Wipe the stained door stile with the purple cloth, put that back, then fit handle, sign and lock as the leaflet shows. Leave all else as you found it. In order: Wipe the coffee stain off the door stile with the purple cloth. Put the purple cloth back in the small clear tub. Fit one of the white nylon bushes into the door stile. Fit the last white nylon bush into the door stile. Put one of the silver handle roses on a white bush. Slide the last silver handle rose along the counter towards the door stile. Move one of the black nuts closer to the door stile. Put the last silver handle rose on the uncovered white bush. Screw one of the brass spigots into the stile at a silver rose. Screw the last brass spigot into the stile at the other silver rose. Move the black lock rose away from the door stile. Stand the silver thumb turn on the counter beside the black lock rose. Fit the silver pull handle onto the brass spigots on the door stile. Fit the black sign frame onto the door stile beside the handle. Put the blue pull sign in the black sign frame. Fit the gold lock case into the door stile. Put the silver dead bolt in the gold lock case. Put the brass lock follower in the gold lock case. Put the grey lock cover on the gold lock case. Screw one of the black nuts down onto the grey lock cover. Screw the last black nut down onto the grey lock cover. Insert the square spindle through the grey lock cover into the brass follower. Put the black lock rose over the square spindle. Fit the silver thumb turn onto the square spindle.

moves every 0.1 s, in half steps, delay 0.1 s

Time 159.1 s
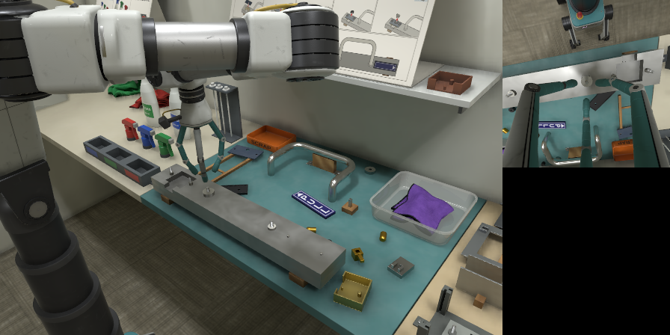C531 R460632467500600500490500599042t500473699i524514699m476514699e515536398

B503497500
B510488500
B519476500
R505500497 B527465500
B533457499
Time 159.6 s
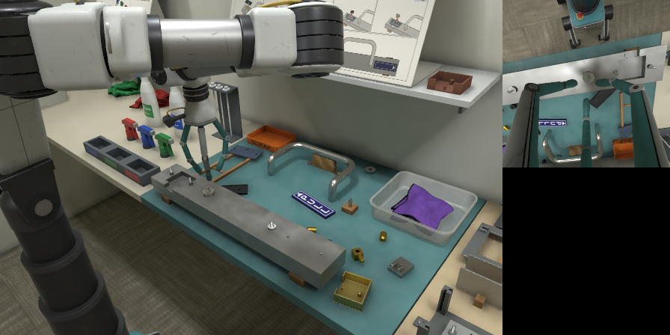C531 R465631468501600500489500599042t500473699i524514699m476514699e521536398

B535455499
B533458500
B528467500
B519478500
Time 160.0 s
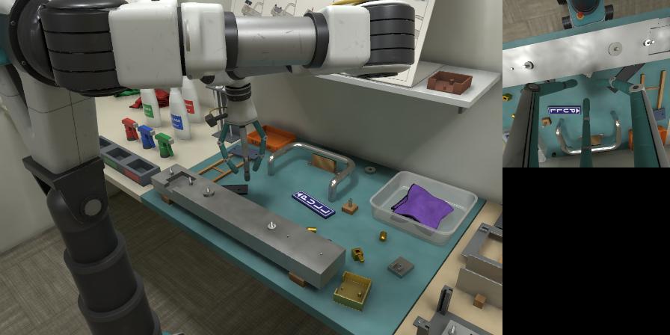C531 R490632465500600500490500599042t500473699i524514699m476514699e544536395

B509491500
hold
hold
hold
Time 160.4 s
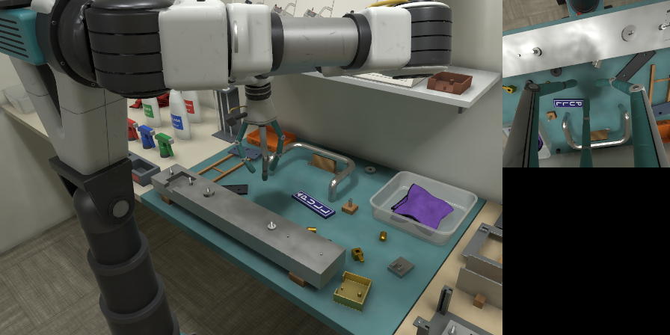C531 R497632465500600500490500599042t500473699i524514699m476514699e551536399

hold
hold
hold
hold
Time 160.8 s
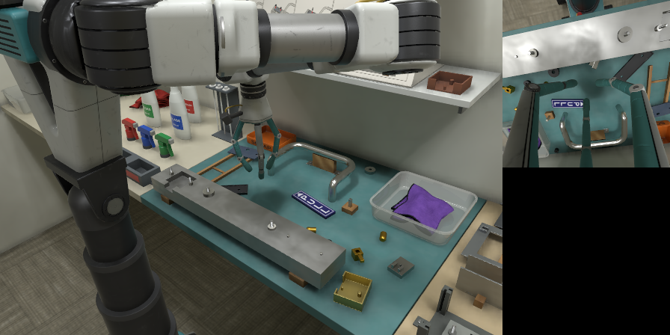C531 R497632466500600500490500599042t500473699i524514699m476514699e552536396

hold
hold
hold
hold
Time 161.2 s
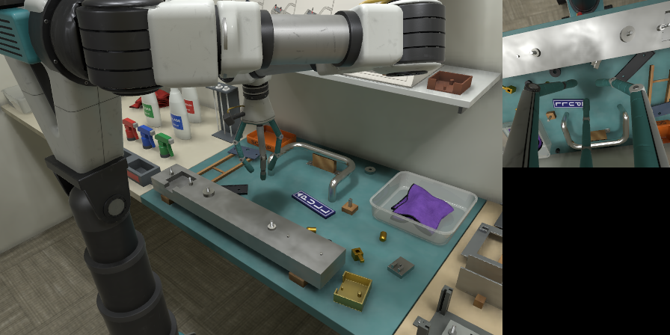C531 R497632465500600500490500599042t500473699i524514699m476514699e552536396

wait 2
R497498499
hold
R503494501502502499500t500499500
R512484505504506495500t500505499i493496498m507496498
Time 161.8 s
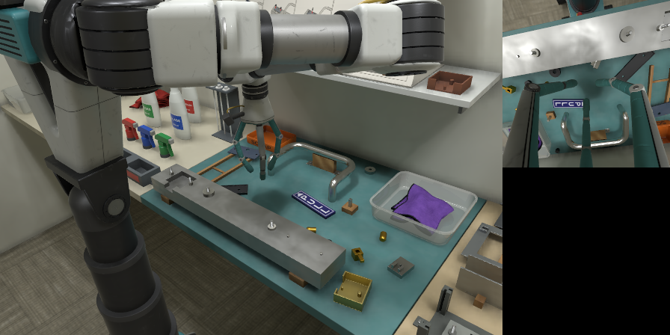C531 R497632465500600500490500599042t500473699i524514699m476514699e552536396

R531478515513514491500t500500501i500499500m500499500
R562482530524526485500t500503499i496497499m504497499
R591492542534538479500t500511497i486492496m514492496
R611502549544546476500t500502500i498499500m502499500
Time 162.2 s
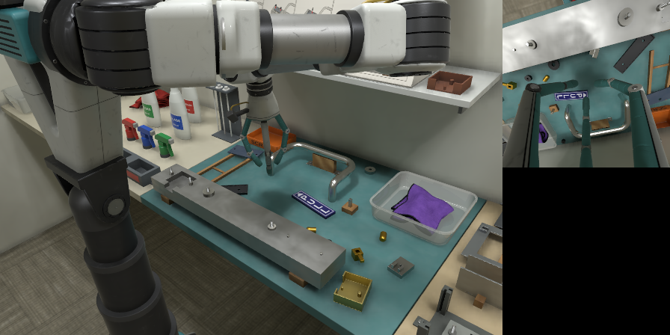C531 R506629470508599510502490599026t500479698i517509697m484509697e553536391

R617506552548548476500t500496502i505503502m494503502e504534432
R618506554551548477500e500540434
R619506556555546479500m496503501e497544436
R619508556557544483500e493552438
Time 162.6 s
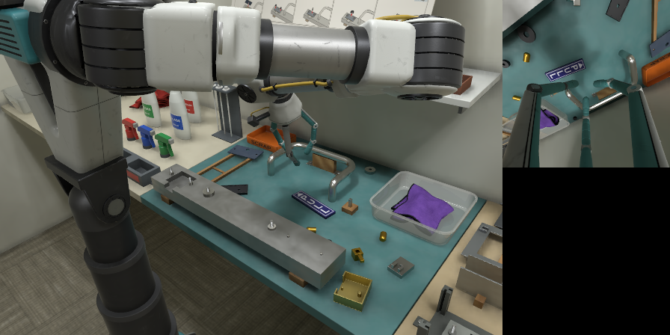C531 R527630480526591532525462589036t500475700i521512699m478512699e553542381

R621508555560542485500e490556440
R622508557561540487500e486560446
R622508557565538490500e482562455
R622510557566536491500
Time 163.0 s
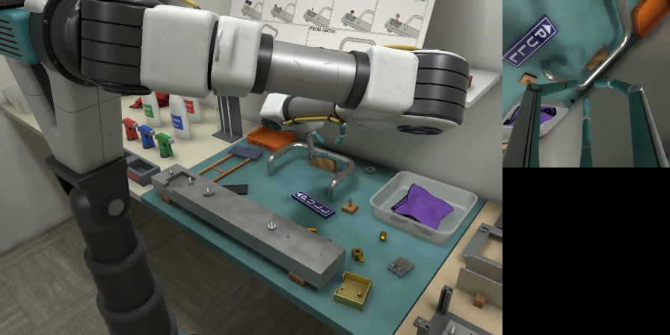C531 R549630491542575552540434563037t500475700i521512699m479513699e551551373

R622512557567534493500
R619512556568530495500
R610512552563524498500e470574491
R586510542552518499500e474560498
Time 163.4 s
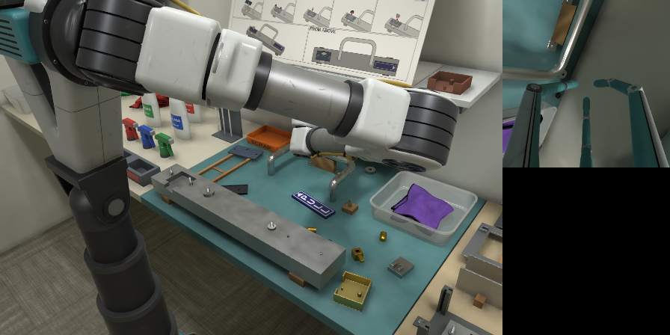C531 R570631502554552566547416527037t500475700i521512699m479513699e547563370

R561508528538510500500e480542502
R531504515e487526500
R513500507511502499500
hold
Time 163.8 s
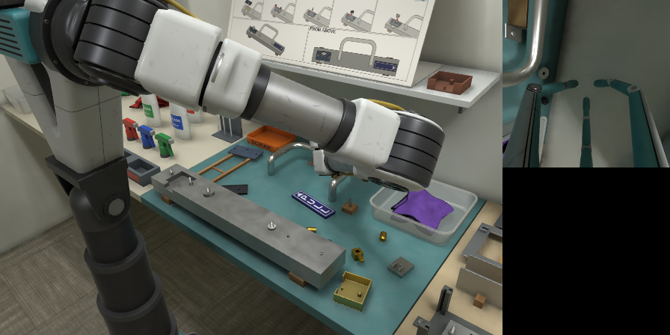C531 R578631505557541571548413512037t500475700i521512699m479513699e545568371

hold
hold
Rt500492500i508505500m500499500
Rt500481501
Rt500481501
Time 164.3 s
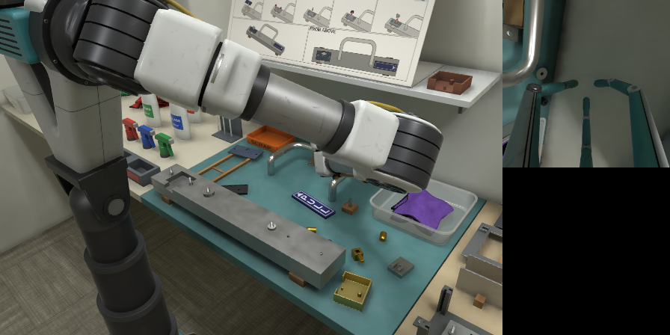C531 R578631506558540571547413511044t500469700i526515699m479512699e544569371

Rt500481500
Rt500487499
hold
hold
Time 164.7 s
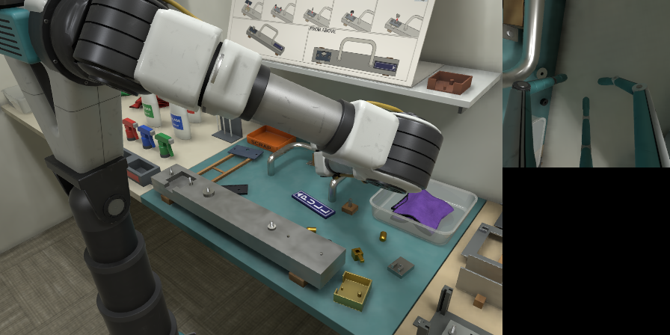C531 R578631506558540571547413511061t500447700i529517699m479512699e544569371

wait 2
R499500503495498498500
R500504504490494499500
R502508508484490500500
R505512509481488499500
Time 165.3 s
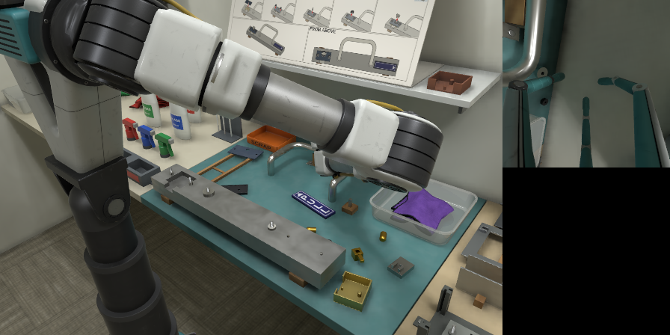C531 R578632506557542571547413514063t500444700i529517699m479512699e545568372

R506514511479488500500
R508522511478488498500
R513528516478490498500
R518540515478492498500
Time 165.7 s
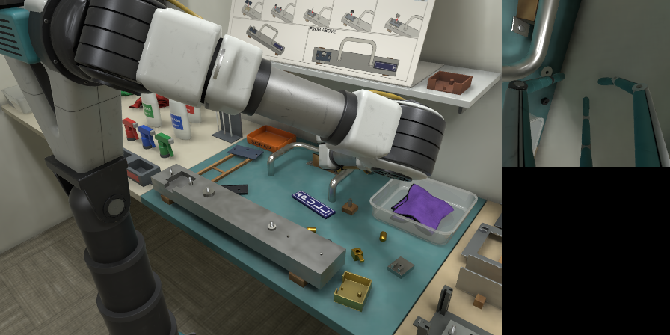C531 R580635508553549570545415526063t500444700i529517699m479512699e546565374

R521544518477492499500
R521548518477492499500e503486546
R520544516479492500500e503488546
R517542514484494500500e500494541
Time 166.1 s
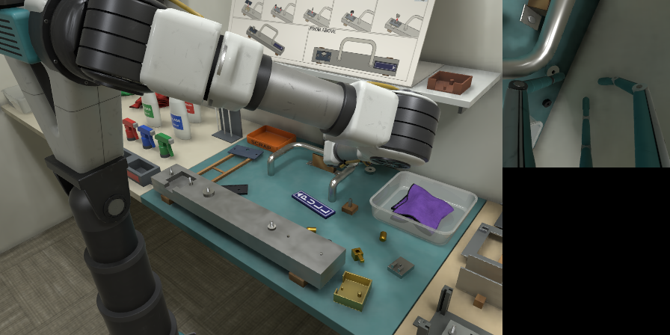C531 R583643510550557566543418538063t500444700i529517699m479512699e547564381

R511536508488496500500
R504528503
R500516500
R498508496
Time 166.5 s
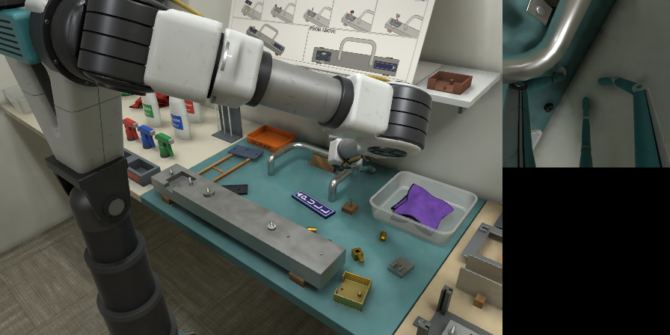C531 R585650512548561563541421546062t500447699i529517699m479512699e546564386

R505504488t500494500
R512504475t500490500
R518504463t500486500
R523504454t500482500
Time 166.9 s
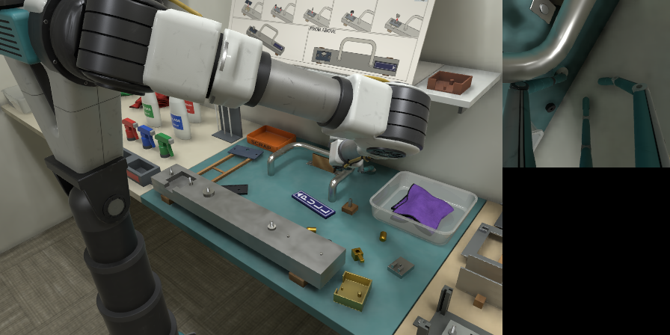C531 R586651511548562562541421546061t500448699i529517699m479512699e547564385

R522504449t500479499
R520506448t500479499
R509502450t500493499
R498504446t500501500e503494455
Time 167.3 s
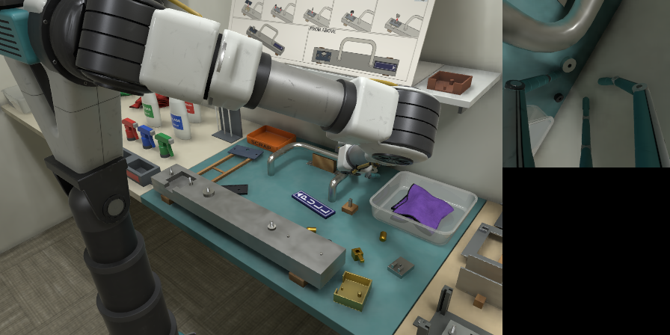C531 R590651503548562563542421546069t500436700i529517699m479512699e548563377

R485504447t500504500
R478502451
R470500453
R471498454t500501499
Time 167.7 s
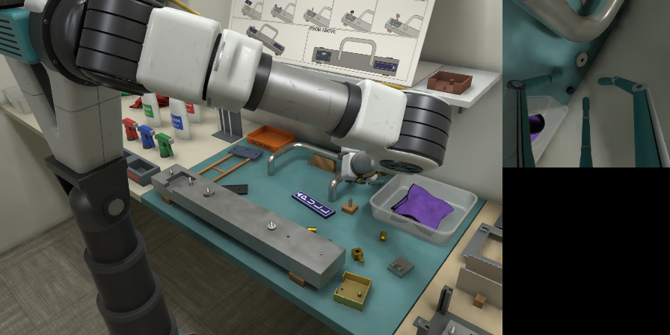C531 R588652494548562562542422546065t500441700i529517699m479512699e548562370

R469496455
R470496457t500501500
R467496456499502498500e499492464
R471496459498502496500
